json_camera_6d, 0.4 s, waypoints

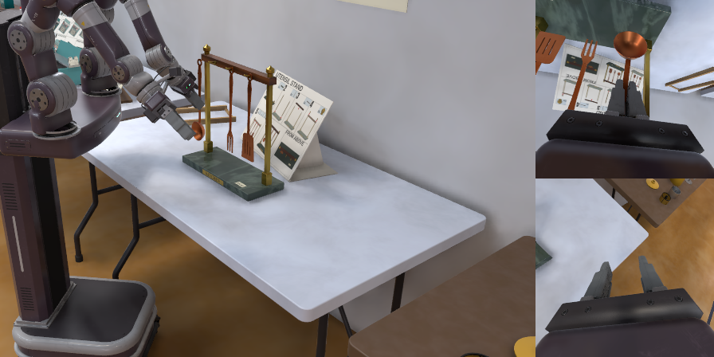R -204 -115 1532, 69 73 2, 0 3 -100, 48. L -228 -245 1971, 45 55 70, -64 -35 68, 9. Base. Camera 1622, 3 -91 -42
{"right": {"position": [-0.204, -0.115, 1.532], "rotation": [0.726, -0.687, -0.024, -0.005, 0.029, -1.000], "gripper": 0.048}, "left": {"position": [-0.228, -0.245, 1.971], "rotation": [-0.627, 0.755, -0.192, -0.637, -0.354, 0.684], "gripper": 0.009}, "base": [0.000, 0.000, 0.000]}

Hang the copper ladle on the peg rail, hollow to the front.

{"right": {"position": [-0.204, -0.116, 1.533], "rotation": [0.728, -0.685, -0.020, 0.001, 0.030, -1.000], "gripper": 0.048}, "left": {"position": [-0.219, -0.246, 1.978], "rotation": [-0.625, 0.757, -0.190, -0.634, -0.351, 0.689], "gripper": 0.000}, "base": [0.000, 0.000, -0.001]}
